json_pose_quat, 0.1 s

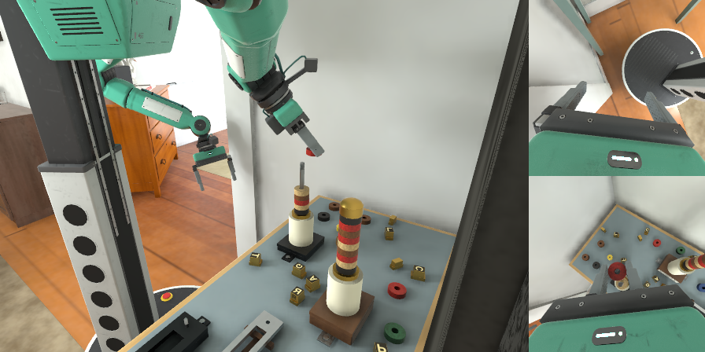R 485 -97 1034, 59 13 -79, 23 -97 0, 32. L 165 264 777, 29 -28 -92, -88 -46 -14, 110. Base. Camera 451 -747 1254, -11 91 -40, 99 10 -3
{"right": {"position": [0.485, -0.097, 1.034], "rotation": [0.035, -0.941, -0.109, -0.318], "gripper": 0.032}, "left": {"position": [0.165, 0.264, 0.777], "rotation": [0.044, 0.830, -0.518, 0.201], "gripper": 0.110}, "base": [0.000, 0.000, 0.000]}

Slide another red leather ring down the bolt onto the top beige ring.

{"right": {"position": [0.463, -0.104, 1.031], "rotation": [0.039, -0.939, -0.123, -0.318], "gripper": 0.000}, "left": {"position": [0.166, 0.264, 0.777]}}
